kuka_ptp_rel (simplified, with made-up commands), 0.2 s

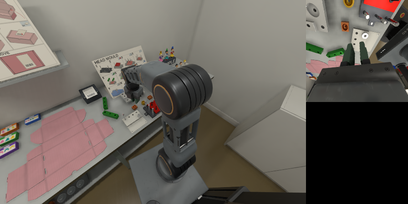R joints -6 6 113 -1 61 60, 439 35 139, 1 -1 -100, -81 -59 0, 17. Torso joints 367. Base. Head -27 49. Camera 9 131 611, 58 -30 -76, -45 -89 0

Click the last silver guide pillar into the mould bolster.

PTP_REL {A1 -6.79, A2 0.16, A3 0.43, A4 -0.03, A5 -0.58, A6 6.81}
